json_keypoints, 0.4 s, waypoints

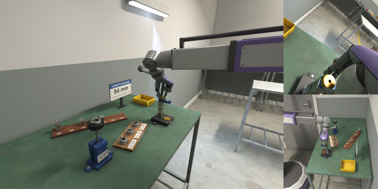R 625 -291 143, 1 -1 -100, -50 -87 0, 20, tips 10 26 121, 24 60 122, 5 62 123, -8 29 64, -17 31 56. Base. Camera 553 424 400, 23 -91 -33, -97 -25 1
{"arm": {"points": [624.0, -289.7, 262.9, 635.0, -273.3, 142.9, 615.2, -307.8, 143.0], "thumb": [10.5, 26.2, 121.4], "index": [23.9, 59.7, 122.3], "middle": [4.7, 62.4, 123.4], "ring": [-7.6, 29.1, 63.7], "little": [-16.8, 31.2, 56.2]}, "base": [0.0, 0.0, 0.000]}

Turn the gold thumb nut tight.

{"arm": {"points": [624.2, -289.0, 263.1, 633.2, -279.8, 143.1, 614.9, -297.0, 143.1], "thumb": [22.6, 59.2, 106.9], "index": [20.4, 42.2, 116.6], "middle": [5.5, 42.4, 113.4], "ring": [-7.9, 29.3, 62.4], "little": [-16.6, 31.2, 57.5]}, "base": [0.1, 0.1, 0.000]}
